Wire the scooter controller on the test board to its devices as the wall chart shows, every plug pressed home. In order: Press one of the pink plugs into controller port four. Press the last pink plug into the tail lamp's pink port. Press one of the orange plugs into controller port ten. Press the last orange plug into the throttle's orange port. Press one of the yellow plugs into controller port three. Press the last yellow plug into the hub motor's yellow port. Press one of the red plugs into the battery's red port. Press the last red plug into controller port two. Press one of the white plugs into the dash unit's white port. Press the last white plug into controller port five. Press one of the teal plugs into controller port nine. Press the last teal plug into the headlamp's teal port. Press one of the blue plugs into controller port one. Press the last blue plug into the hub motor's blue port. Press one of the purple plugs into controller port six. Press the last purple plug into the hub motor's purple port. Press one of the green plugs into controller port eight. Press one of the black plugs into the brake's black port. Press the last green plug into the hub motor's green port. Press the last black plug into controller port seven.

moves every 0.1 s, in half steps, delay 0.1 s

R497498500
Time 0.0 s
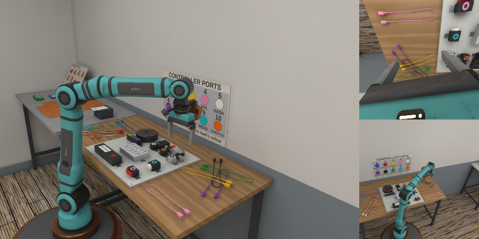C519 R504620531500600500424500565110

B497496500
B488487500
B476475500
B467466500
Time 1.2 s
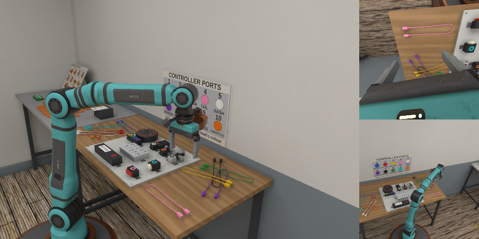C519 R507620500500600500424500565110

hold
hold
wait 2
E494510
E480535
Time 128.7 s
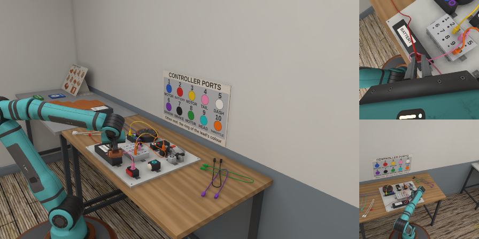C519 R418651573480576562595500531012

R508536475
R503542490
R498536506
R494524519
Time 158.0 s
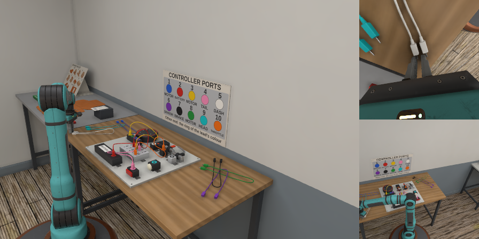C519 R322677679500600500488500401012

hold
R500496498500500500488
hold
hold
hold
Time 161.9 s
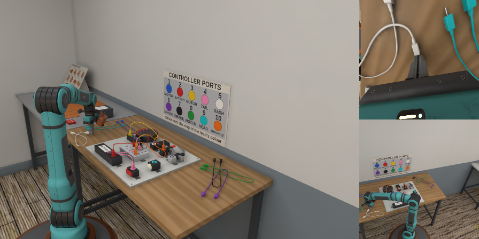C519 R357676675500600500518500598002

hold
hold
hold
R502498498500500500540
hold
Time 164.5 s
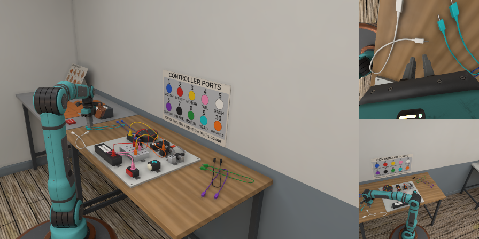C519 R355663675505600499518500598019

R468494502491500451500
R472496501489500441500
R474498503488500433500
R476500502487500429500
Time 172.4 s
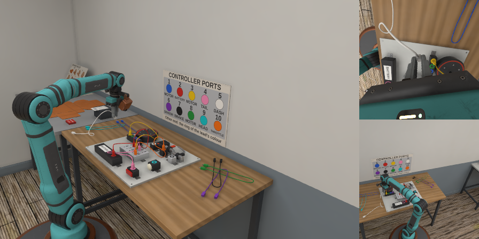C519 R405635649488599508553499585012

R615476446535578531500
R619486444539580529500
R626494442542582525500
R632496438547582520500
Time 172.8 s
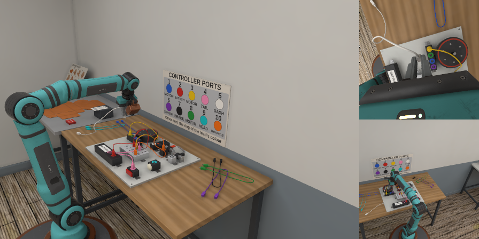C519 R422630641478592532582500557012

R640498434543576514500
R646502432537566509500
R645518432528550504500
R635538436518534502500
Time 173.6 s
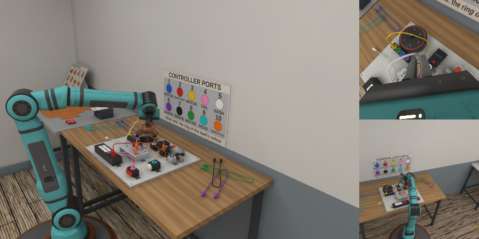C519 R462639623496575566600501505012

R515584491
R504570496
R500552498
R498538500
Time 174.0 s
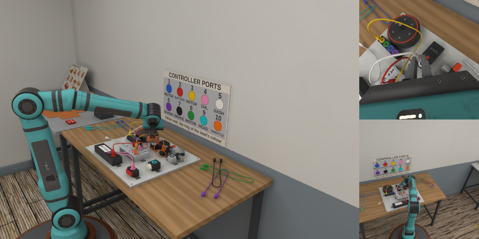C519 R466651621496575566600500505012

R498526500
R498516500
hold
hold
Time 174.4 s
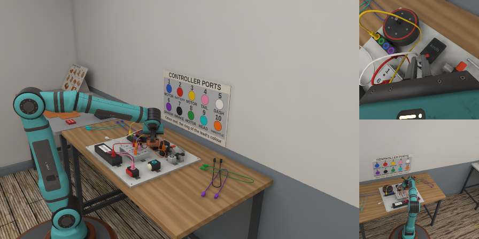C519 R466656621496575566600500505012

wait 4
R496498500
hold
hold
hold
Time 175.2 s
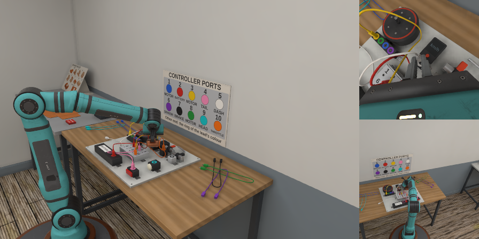C519 R465657621496575566600500505012

R498498498
R498502494
R498506492
R499510490
R498512492
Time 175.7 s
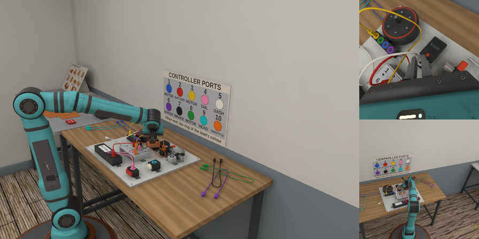C519 R465657621496575566600500505012

R498514494
R498512496
R498508498
R498508498
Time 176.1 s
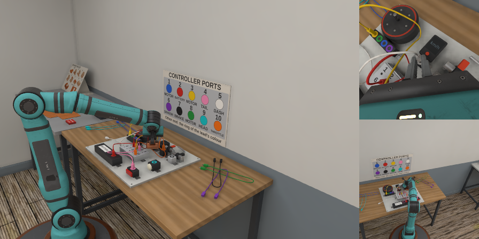C519 R465659620497574567600500505012

hold
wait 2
R498506498
R498510498
R498516498
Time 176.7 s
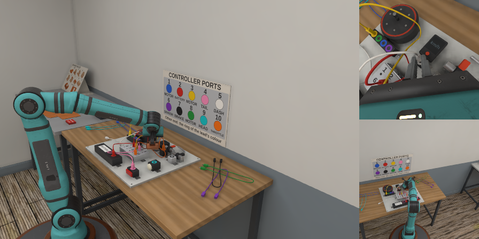C519 R465660620497574567600500505012

R498518498
R498522498
R498524500
R498522500
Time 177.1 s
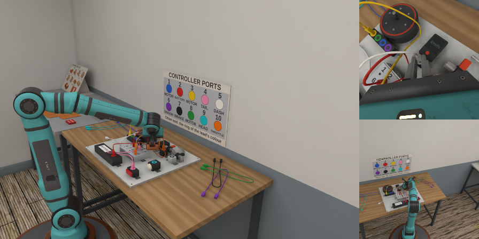C519 R465661620497574568600500505012

hold
R498510500
R498504500
R498500502
R498496502
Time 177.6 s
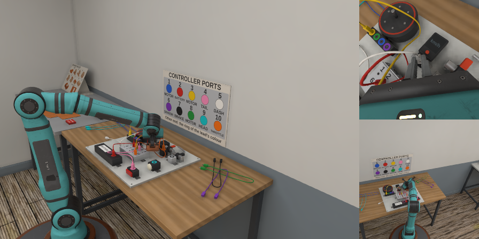C519 R465662620497574567600500505012

hold
hold
R498496500
hold
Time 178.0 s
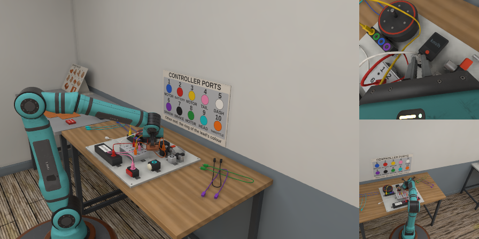C519 R465662620496575566600500505012

hold
hold
R498494500
hold
hold
R498494500500500500510
R498494500500500500507
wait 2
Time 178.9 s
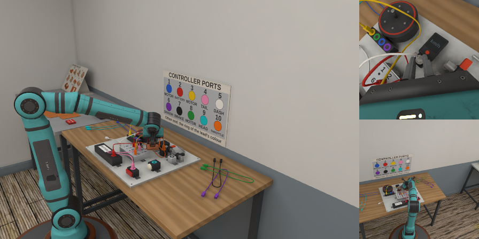C519 R465661620496575566600500505019

R498494498
R498484494
R499466488500498500500
R499442480496492500500
R499418476492478498500
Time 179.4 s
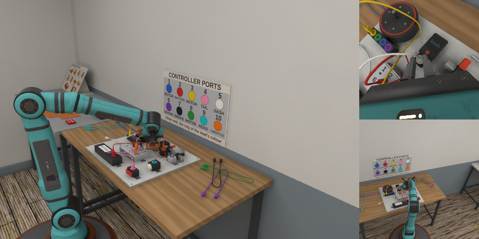C519 R465660620496575566600500505019

R498396474484458497500
R496386478476438494500
R493382481469418490500
R488384489467404484500
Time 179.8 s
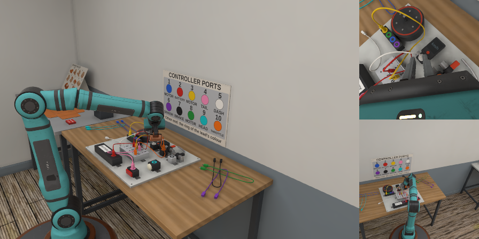C519 R465644616485581557596499526019

R480386496466396480500
R469396505467392475500
R453410517471392471500
R435432528475390467500
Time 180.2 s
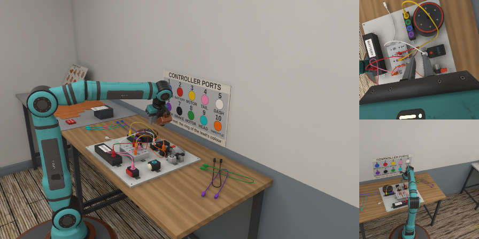C519 R463630615472590534575499566019

R420454539480392464500
R410472545486392462500
R403484547491392460500
R400492551499392459500
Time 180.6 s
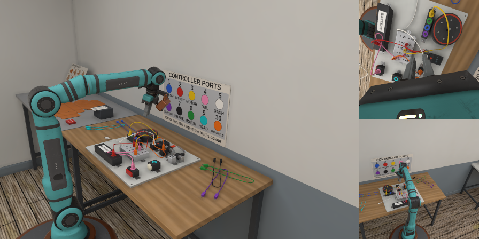C519 R451621621480598505520499598019

R398496552504392457500
R397496555511392458500
R396498554516392460500
R397498556521392465500
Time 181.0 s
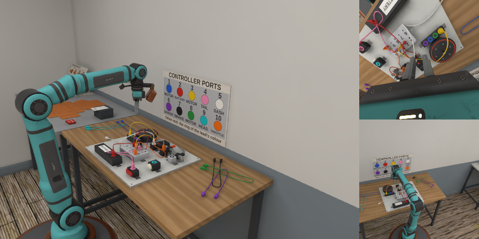C519 R436620629501600500464500593019

R398502556528392469500
R401508555533392472500
R408520552537392477500
R418540545540394482500
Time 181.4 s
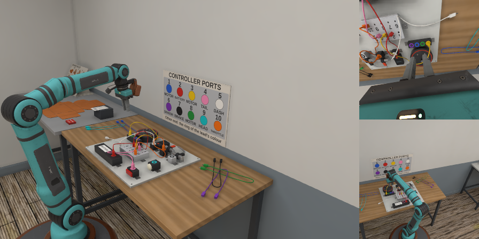C519 R423621637513598515423500564019

R430562539542394488500
R440580533543394494500
R449590527545396498500
R455596524545398504500
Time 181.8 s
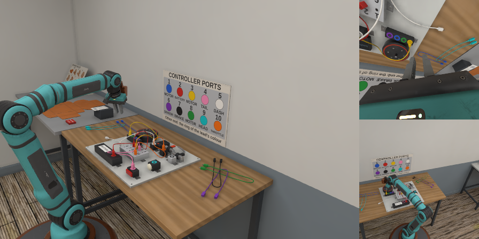C519 R411629643505592539401500513019

R460598520544398511500
R461598520540400516500
R461598520538402519500
R460596522532410521500
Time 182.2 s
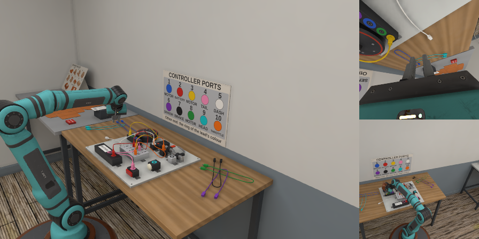C519 R404644647476582553409500460019

R460590520527424521500
R462580519518442519500
R465566519511464514500
R470552518505480509500
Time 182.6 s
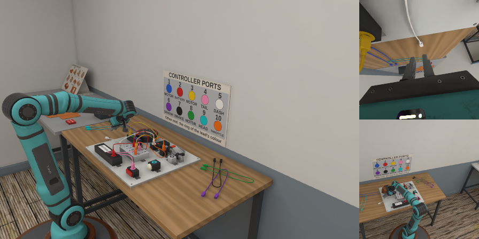C519 R398658650447570547434501425019

R476540514
R481528512
R488518507
R492510503
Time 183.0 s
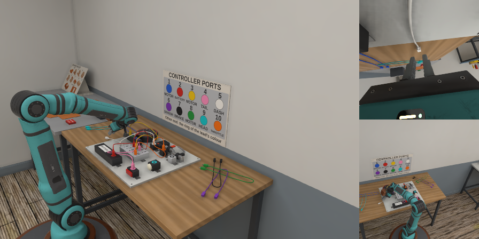C519 R394665653441567544441500419019

R497504502
hold
hold
hold
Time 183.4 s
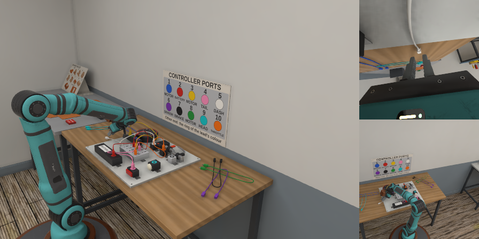C519 R394667653440567544441500419019

R494506502501502502508
R486514505501504502500
R477526512502506503500
R470534517504506502500
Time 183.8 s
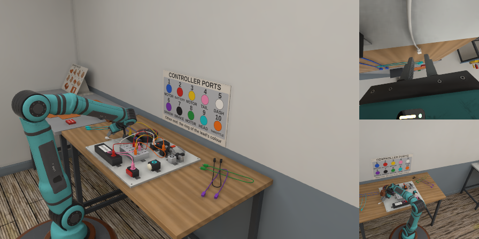C519 R393668654440567544440500420027

R468536521504506502500
R470532520
R477522516
R485514510
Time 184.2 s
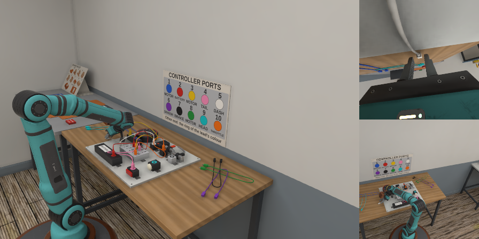C519 R389673657441566547438500422027

R490508503500500500500
hold
R497500500
hold
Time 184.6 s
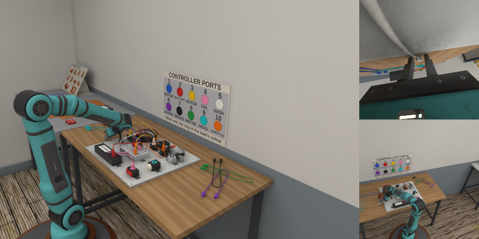C519 R387675658441565547438500422027

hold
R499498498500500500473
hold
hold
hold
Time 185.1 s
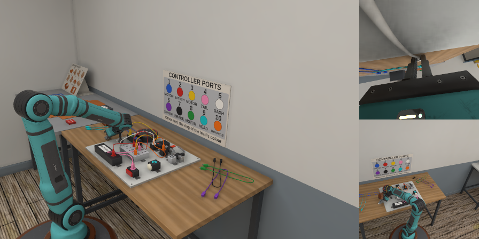C519 R387675658441566547438500422012

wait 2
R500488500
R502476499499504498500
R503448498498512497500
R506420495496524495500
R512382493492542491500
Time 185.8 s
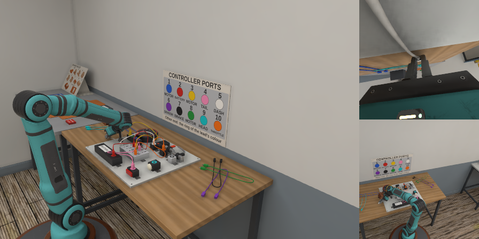C519 R387673658442566548436500423012

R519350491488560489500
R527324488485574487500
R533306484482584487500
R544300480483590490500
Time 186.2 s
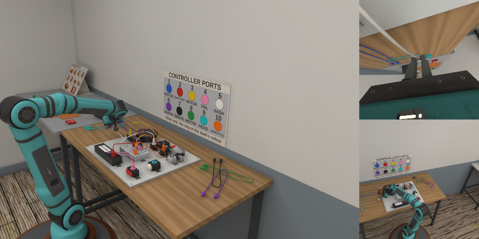C519 R390650657462573557416499446012

R554298473483594493500
R568300468489598495500
R578302462492600498500
R585306459492604499500
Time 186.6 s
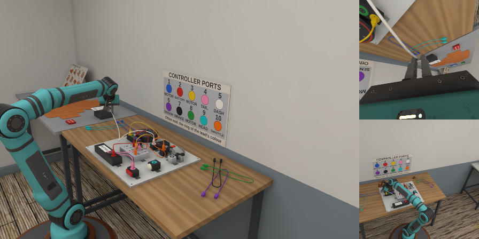C519 R397624654490579561401499485012

R589312456488606502500
R592324454479604506500
R593338450472602513500
R591372442466598522500
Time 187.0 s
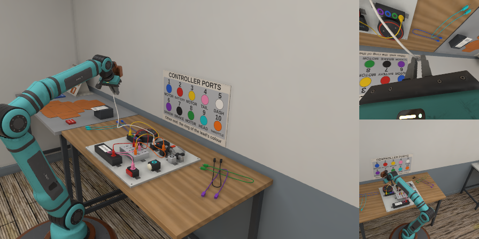C519 R411592647522584550410499543012

R587408434462594530500
R581460418461590538500
R576504403462586544500
R574544390468584548500
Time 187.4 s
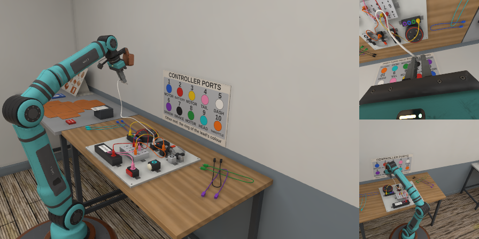C519 R423579639527593526436497577012

R572568380473584552500
R570588379480582557500
R568600380487580559500
R563616390492574564500
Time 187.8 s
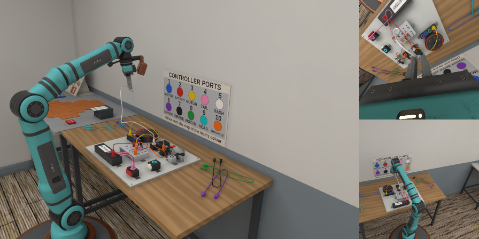C519 R434587622508600504476498597012

R558632399497568564500
R551650410504560566500
R545664417508550568500
R540672424513538565500
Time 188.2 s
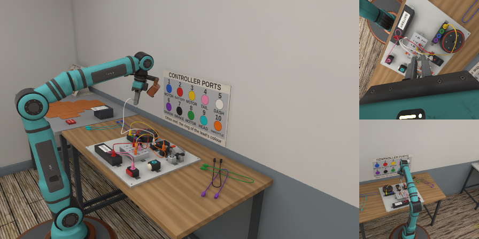C519 R443605607476597505514499599012

R537670431515528562500
R530658442516518552500
R525644453513510542500
R516624467510504528500
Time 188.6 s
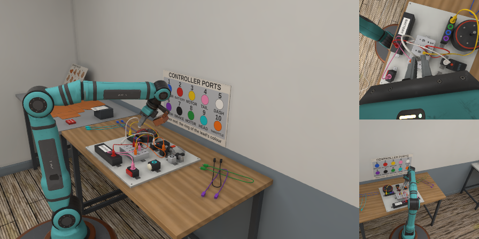C519 R450631596448583518532499595012

R510604480506502517500
R502582489
R500564494
R497548497
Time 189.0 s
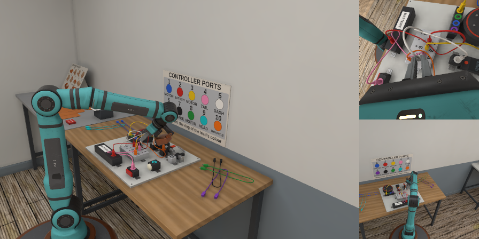C519 R452649592438575523534499594012

R497534499
R498522501
R498514501
hold
